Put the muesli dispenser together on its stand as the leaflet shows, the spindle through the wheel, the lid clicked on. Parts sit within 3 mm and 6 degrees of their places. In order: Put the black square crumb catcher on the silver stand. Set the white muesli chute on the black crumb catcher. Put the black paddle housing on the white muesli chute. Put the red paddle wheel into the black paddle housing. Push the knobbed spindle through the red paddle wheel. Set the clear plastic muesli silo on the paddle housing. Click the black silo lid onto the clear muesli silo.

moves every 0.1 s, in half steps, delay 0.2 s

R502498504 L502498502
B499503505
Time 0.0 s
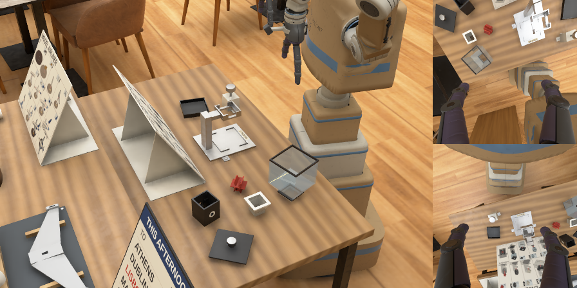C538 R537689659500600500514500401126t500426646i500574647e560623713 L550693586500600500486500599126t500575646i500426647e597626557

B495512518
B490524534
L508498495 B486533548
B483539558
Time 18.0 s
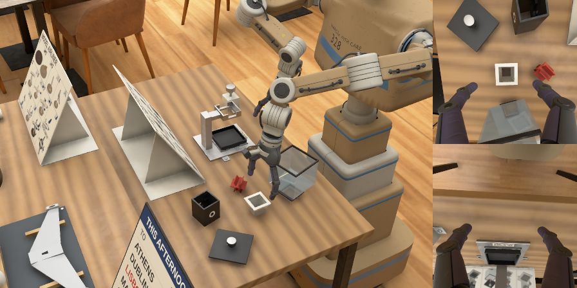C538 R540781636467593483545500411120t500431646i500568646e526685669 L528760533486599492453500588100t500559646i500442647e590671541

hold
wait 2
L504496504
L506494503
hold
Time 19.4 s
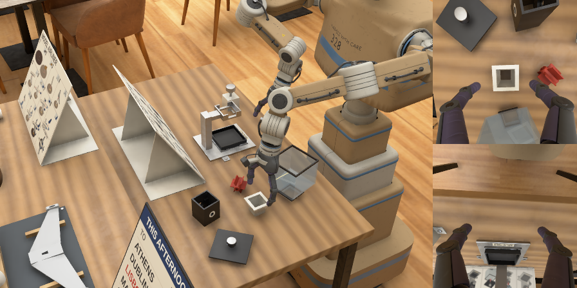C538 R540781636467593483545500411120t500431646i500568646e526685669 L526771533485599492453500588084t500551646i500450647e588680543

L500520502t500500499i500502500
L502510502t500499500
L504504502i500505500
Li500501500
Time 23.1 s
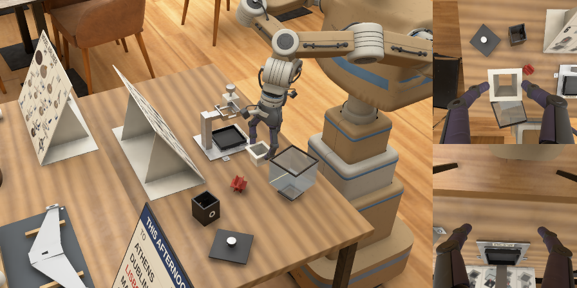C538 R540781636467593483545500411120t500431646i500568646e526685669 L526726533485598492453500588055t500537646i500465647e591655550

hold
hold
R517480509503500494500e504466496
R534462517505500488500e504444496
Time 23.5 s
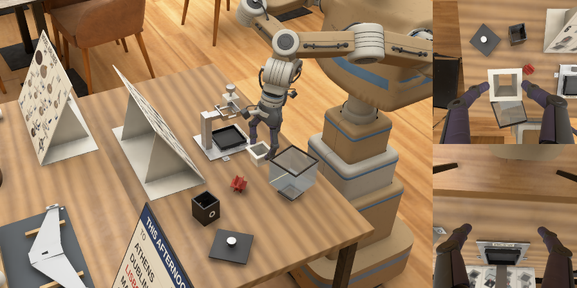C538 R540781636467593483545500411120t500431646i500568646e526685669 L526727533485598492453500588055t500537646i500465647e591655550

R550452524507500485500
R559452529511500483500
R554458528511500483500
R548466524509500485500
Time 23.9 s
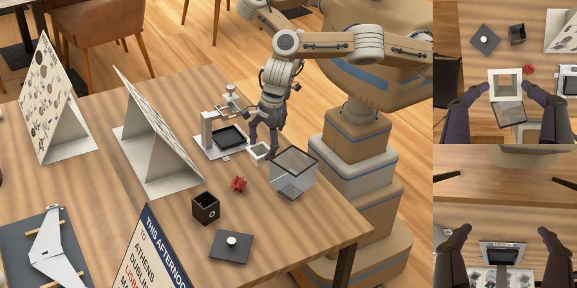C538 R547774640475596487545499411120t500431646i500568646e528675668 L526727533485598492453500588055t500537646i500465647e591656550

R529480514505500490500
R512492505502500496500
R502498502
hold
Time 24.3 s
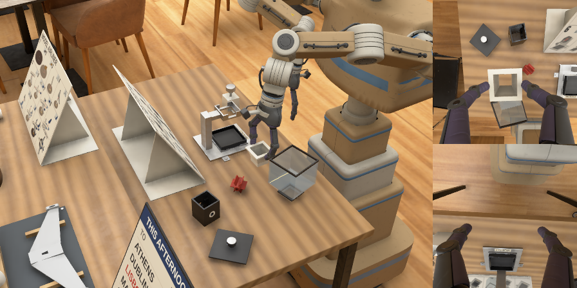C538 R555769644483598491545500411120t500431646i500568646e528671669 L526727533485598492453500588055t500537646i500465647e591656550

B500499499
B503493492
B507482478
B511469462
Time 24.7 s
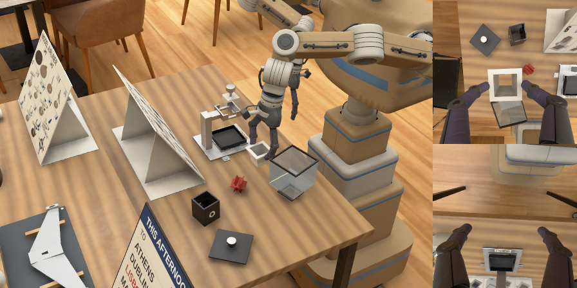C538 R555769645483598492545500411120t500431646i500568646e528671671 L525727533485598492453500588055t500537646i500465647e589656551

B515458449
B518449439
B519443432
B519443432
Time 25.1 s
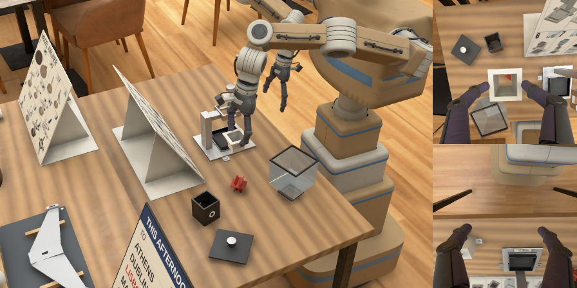C538 R544769665482598494533500406120t500431646i500568646e519671698 L501727558484598494464500593055t500537646i500465647e563656572

B519444434
B518449440
B515459450
B510472465
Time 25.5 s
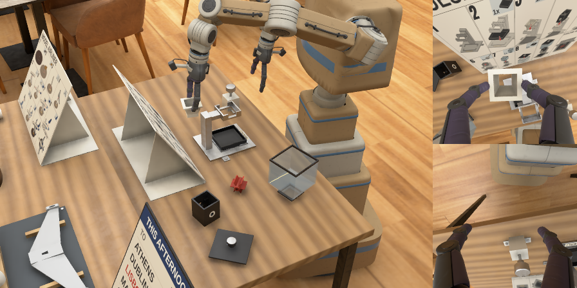C538 R533769699481598497514500401120t500431646i500568646e515671735 L469727604483598497483500599055t500537646i500465647e534656602

B506484481
hold
hold
hold
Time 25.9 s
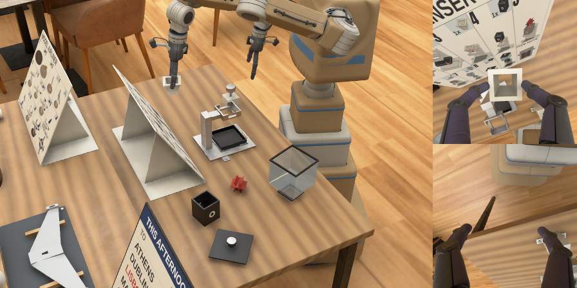C538 R530769716481598499505500400120t500431646i500568646e515671748 L458726626483598498492501600055t500537646i500465647e525656614

L504500504500502500500
hold
L504498502
hold
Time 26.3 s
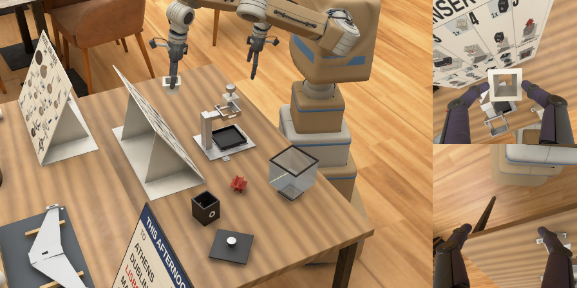C538 R530769715481598499505500400120t500431646i500568646e515671748 L459727625483598499493500600055t500537646i500465647e525656614

hold
hold
L510496501
L534492497500494500500
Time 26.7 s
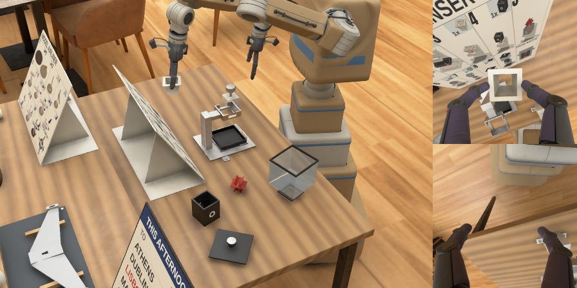C538 R530769715481598499505500400120t500431646i500568646e515671748 L459727625483598499493500600055t500537646i500465647e525656614

L560486493500488500500
L586490491500484500500e533464419
L599500490500482500500e542464420
L603510489502482498500e538476431
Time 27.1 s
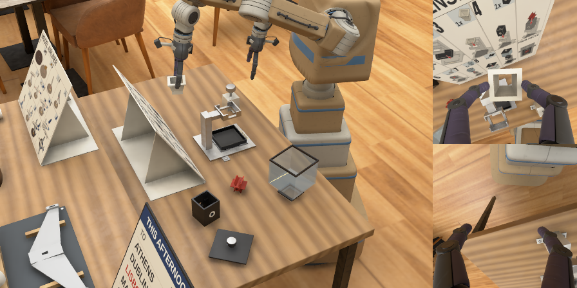C538 R530769715481598499505500400120t500431646i500568646e515671748 L467725624482598497487500599055t500537646i500465647e530650601

L604514491502482498500e535484441
L604518491502480496500e534486451
L605520489500480496500
L603522489500482496500
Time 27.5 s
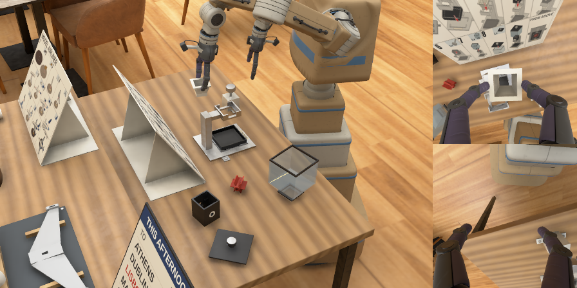C538 R530769715481598499505500400120t500431646i500568646e515671748 L488728621482598495474500597055t500537646i500465647e539645586

L598522490500482498500
L586522493500482498500
L574520494500486496500
L544512496500492496500
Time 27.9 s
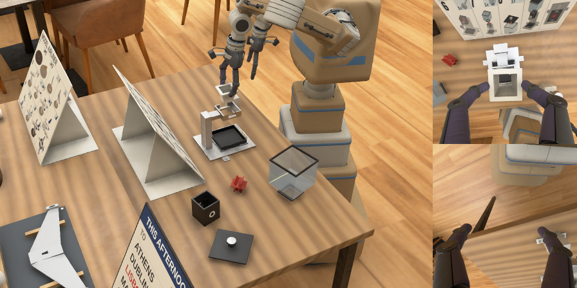C538 R530769715481598499505500400120t500431646i500568646e515671748 L509733619483598493461499592055t500537646i500465647e544646578

L516502501
hold
hold
hold
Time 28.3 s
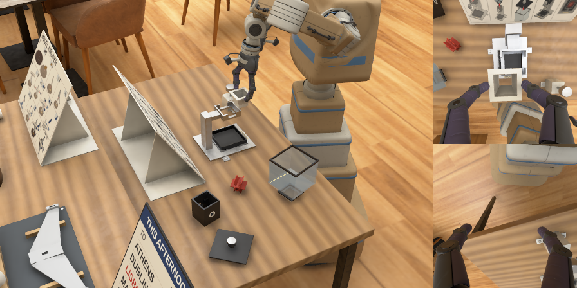C538 R530769715481598499505500400120t500431646i500568646e515671748 L516736618484598492456500590055t500537646i500465647e545647577

hold
hold
L500496504
hold
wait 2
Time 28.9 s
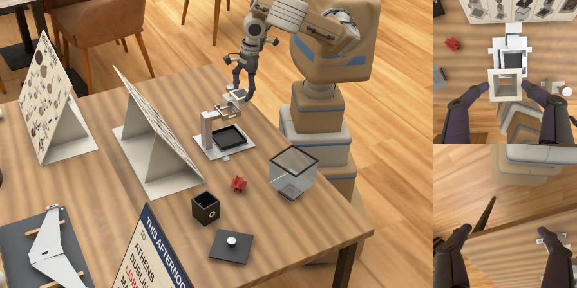C538 R530769715481598499505500400120t500431646i500568646e515671748 L516736618485599492456500590055t500537646i500465647e544647578

L482498503498500496500e489498515
L464500505495500490500e476500530
L456508506495500488500e469508535
L462516505495500488500
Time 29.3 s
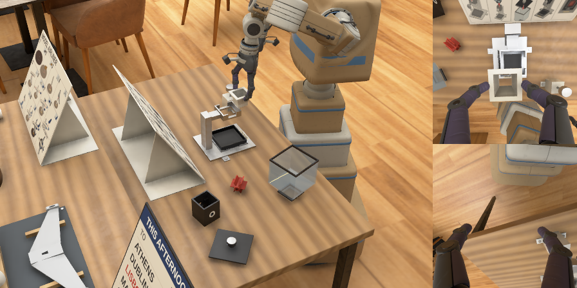C538 R530769715481598499505500400120t500431646i500568646e515671748 L513736618487599491456502590055t500537646i500465647e542646581

L474526504497500492500
L484536501498500496500
L494540500
L500540502
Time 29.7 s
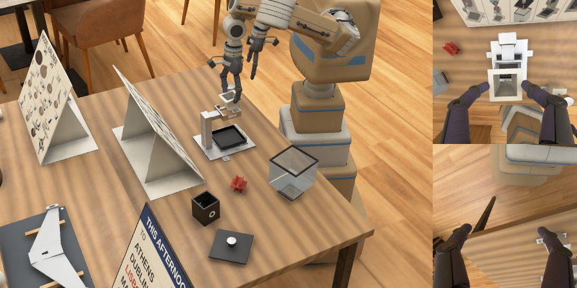C538 R530769715481598499505500400120t500431646i500568646e515671748 L506741619495599489457508590055t500537646i500465647e536650586

L502528502
L502514502
L502508502
L502506502
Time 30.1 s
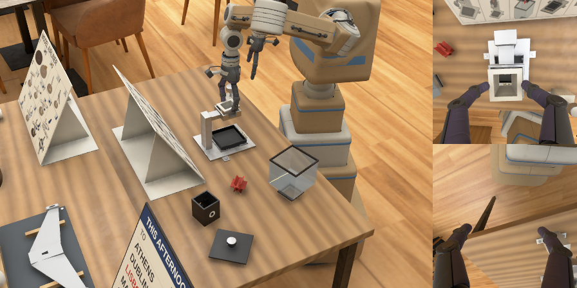C538 R530769715481598499505500400120t500431646i500568646e515671748 L505749619496599488457509590055t500537646i500465647e533655587

L500502502
L498498504
L496496504
L496498504500500502500
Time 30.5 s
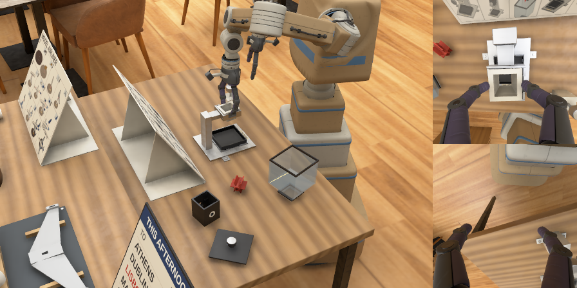C538 R530769715481598499505500400120t500431646i500568646e515671748 L505750619495599488457509590055t500537646i500465647e533655587

L498500502503500508500
L502502502505500514500
L502504500505500516500
L504504500505500516500
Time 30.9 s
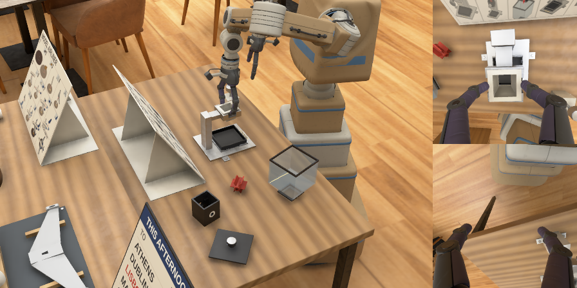C538 R530769715481598499505500400120t500431646i500568646e515671748 L504751619492599489456506590055t500536646i500464647e533656585

L506504500
L506502500
L504502500
L502502502
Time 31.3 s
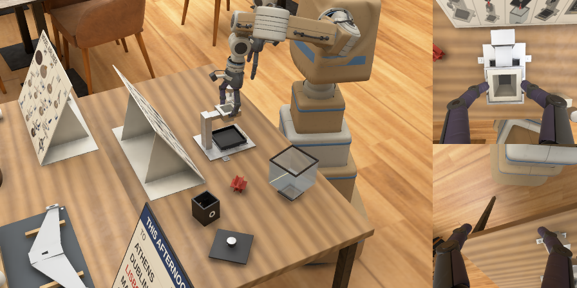C538 R530769715481598499505500400120t500431646i500568646e515671748 L505752619484598492456500590055t500536646i500464647e534657582

L502502502
hold
hold
L502496502t500495499i500509499
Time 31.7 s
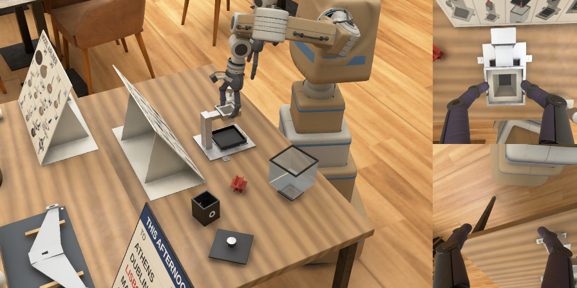C538 R530769715481598499505500400120t500431646i500568646e515671748 L505753619484598492456500590055t500536646i500465646e534658582

Lt500498500i500503500
Lt500501500i500499500
Lt500503500i500497500
Lt500505500i500495500
Lt500514500i500485500
Lt500512500i500488500
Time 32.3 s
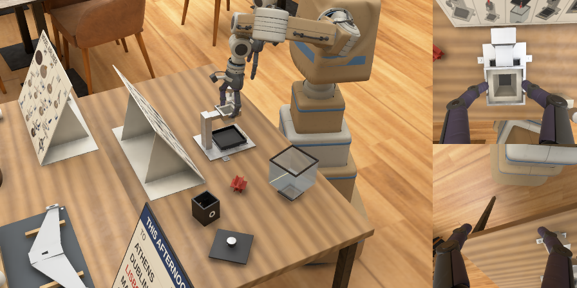C538 R530769715481598499505500400120t500431646i500568646e515671748 L505753619484598492456500590060t500539646i500462647e534657582

Lt500508500
L502496502
L504482502t500512500i500487500
L506464501t500518500i500481500
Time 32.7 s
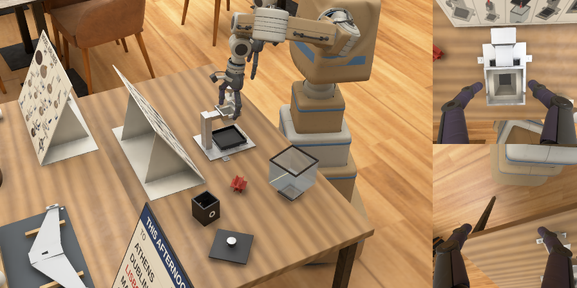C538 R530769715481598499505500400120t500431646i500568646e515671748 L505753619484598492456500590084t500551646i500451647e534657582

L503446488
L499436464498496502500t500509499i500490499e538464475
L495448436498494502500e545478460
L489468411498494502500e548498446
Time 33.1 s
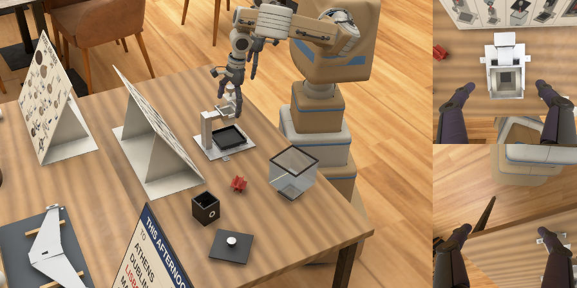C538 R530769715481598499505500400120t500431646i500568646e515671748 L505745617483598492456500590118t500568646i500433647e540652579

L483488397498492502500
L481498393498492502500
L481506395496492502500
L483510397496492502500
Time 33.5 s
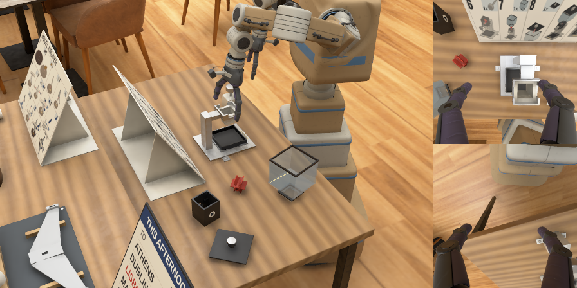C538 R530769715481598499505500400120t500431646i500568646e515671748 L502739597483598491451499587122t500570646i500431646e550654566

L483514397496492502500
L482516399496492502500e518522476
L481520397496492504500
L482522399496492504500e508534481
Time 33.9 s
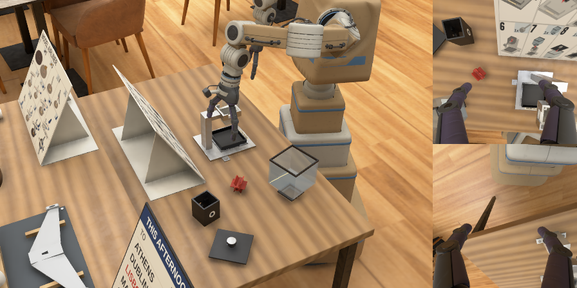C538 R530769715481598499505500400120t500431646i500568646e515671749 L498742574482598489446500584122t500570646i500431646e556660559

L482524399496494504500e501538486
L481526397496492504500e495540490
L481528397496492504500e488542495
L482530401496492504500e478542502
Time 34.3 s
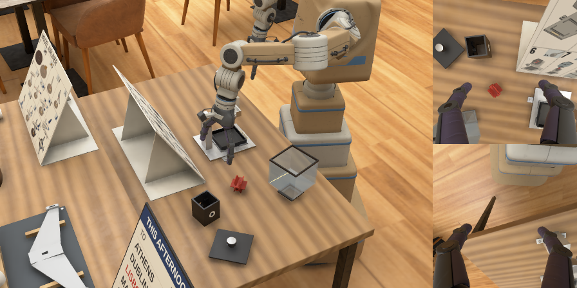C538 R530769715481598499505500400120t500431646i500568646e515671749 L493748552481597487442500581122t500570646i500431646e558667555

L482532409494494504500e471538508
L486530425494494502500e467530515
L490518455e475520512
L495506484
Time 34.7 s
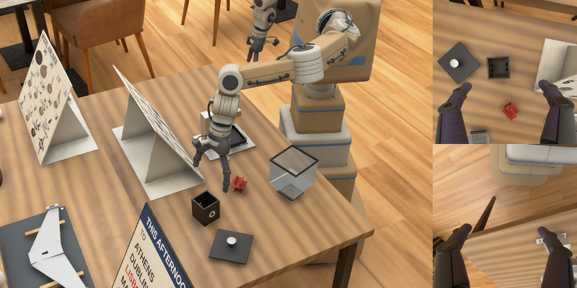C538 R530769715481598499505500400120t500431646i500568646e515671749 L490755531481597485438500578122t500570646i500431646e553674556

L498498502498500502500
hold
Lt500497500i500503500
L500514504t500487500i500513500
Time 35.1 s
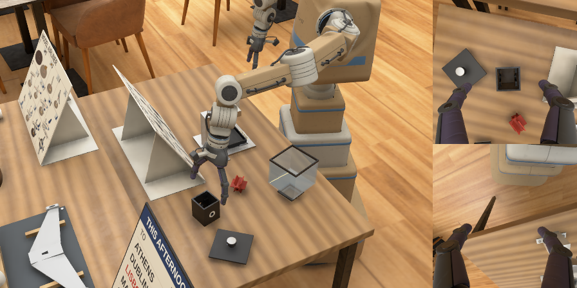C538 R530769715481598499505500400120t500431646i500568646e515671749 L489757527480597484437500578122t500570646i500431646e552676557

L499536506
L499550506t500490500i500512500
L498552504t500495500i500512500
L500546504t500496500i500512500
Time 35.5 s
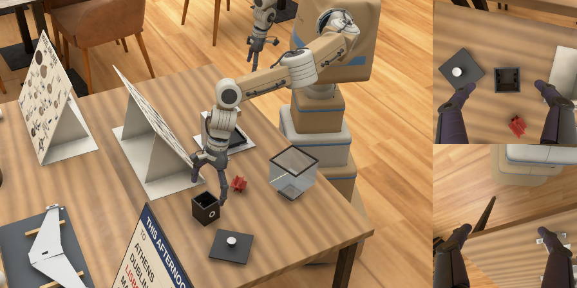C538 R530769715481598499505500400120t500431646i500568646e515671749 L488763527480597483437500578099t500558646i500442646e551679557

L500534502t500495500i500512500
L500522502t500494500i500512500
L500512502t500492500i500512500
L502504502t500491500i500511500
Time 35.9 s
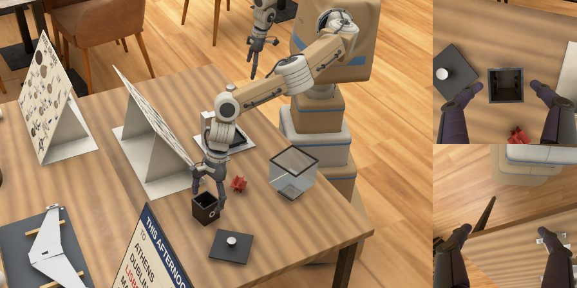C538 R530769715481598499505500400120t500431646i500568646e515671749 L487773527480597483437501578080t500552646i500456646e549684558

Lt500491500i500505500
Lt500492500i500504500
Lt500489500
Lt500497500i500507499
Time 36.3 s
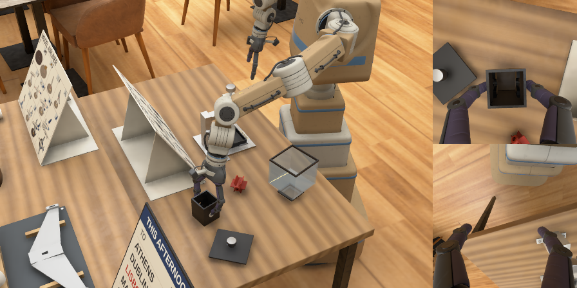C538 R530769715481598499505500400120t500431646i500568646e515671749 L487774527480597483437500578060t500542646i500466647e548685558

Lt500490498i500521495
Lt500483496i500533489
Lt500479495i500534488
Lt500476494i500533488
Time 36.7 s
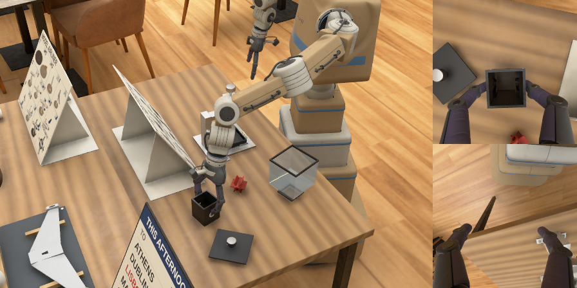C538 R530769715481598499505500400120t500431646i500568646e515671749 L487774527480597483437500578055t500540646i500468646e548685558

Li500533489
hold
hold
L502494504
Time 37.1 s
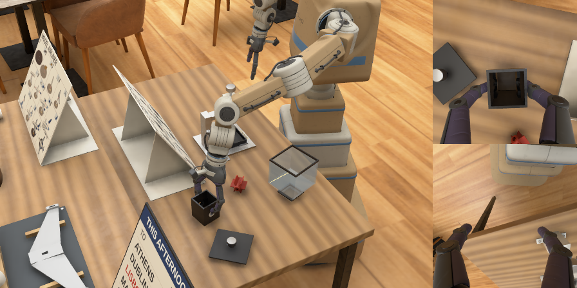C538 R530769715481598499505500400120t500431646i500568646e515671749 L487775527480597483437500578054t500539646i500469646e548685558

hold
hold
L505476510500498500500
L508456523502492500500
L512444551504480500500
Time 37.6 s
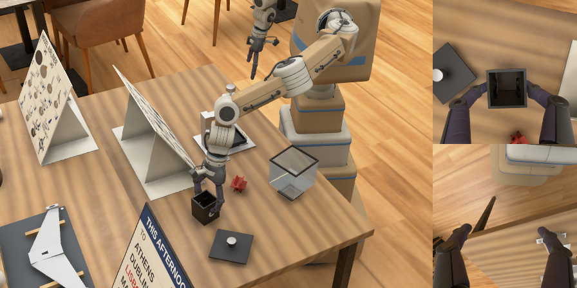C538 R530769715481598499505500400120t500431646i500568646e515671749 L487773528480597483436500577054t500539646i500468646e549684558

L518440577504470498500
L524438590504464498500
L524442590504464496500
L524442592506464496500e481468518
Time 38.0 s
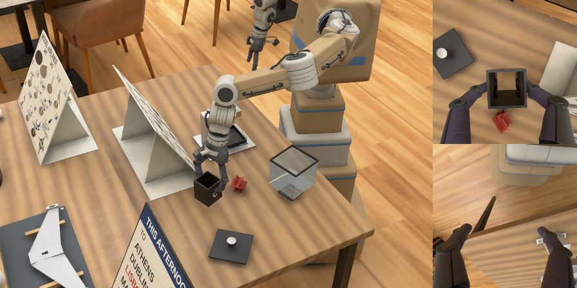C538 R530769715481598499505500400120t500431646i500568646e515671749 L490761542484597482423499564054t500539646i500468646e553677556

L522444593504464496500e478452526
L522446593504464496500e475440534
L524446596504462496500e471436543
L522446597502462496500e470434551
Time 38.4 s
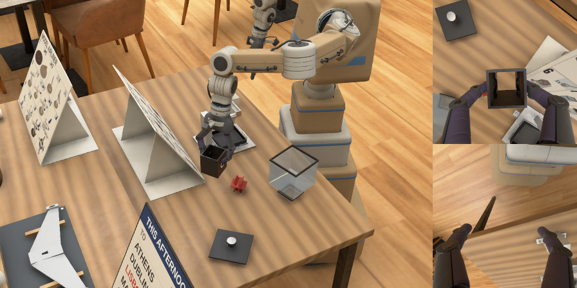C538 R530769715481598499505500400120t500431646i500568646e515671749 L495750561490598481409499541054t500538646i500468646e550667560

L522448597500462496500e469432561
L520452595500462496500e471434567
L518452597502462496500e472440573
L516454601500462498500e474446578
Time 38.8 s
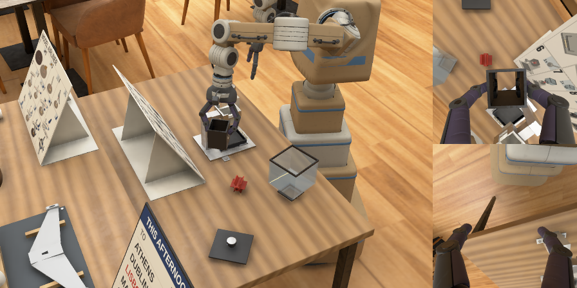C538 R530769715481598499505500400120t500431646i500568646e515671748 L499740580496598479401500515054t500538646i500468646e545653571

L514458601500464498500e475452584
L511460605498464498500e473460591
L505466604498464498500e474470594
L497480607498462498500e470484603
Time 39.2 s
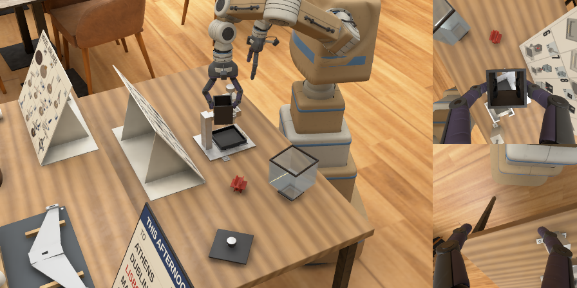C538 R530769715481598499505500400120t500431646i500568646e515671748 L501731601503597477401500488054t500538646i500468646e541642588

L488492601498464498500e466502601
L479512582498470498500
L473524558498476500500
L480520530498486500500
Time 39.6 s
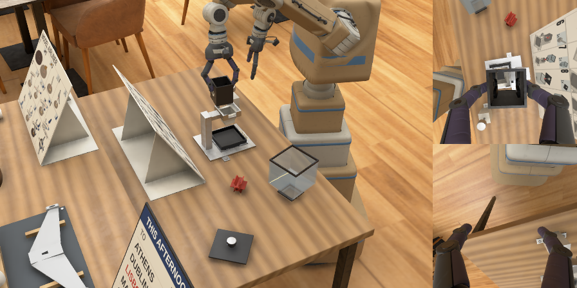C538 R530769715481598499505500400120t500431646i500568646e515671748 L499730622510597477407500463054t500538646i500468646e534642608

hold
hold
L504496500
hold
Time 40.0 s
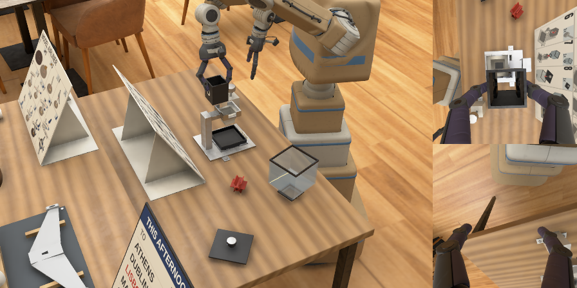C538 R530769715481598499505500400120t500431646i500568646e515671748 L496733626512596476410500457054t500538646i500468646e531645613

hold
L502498500
L502498498
L502498498500498500500
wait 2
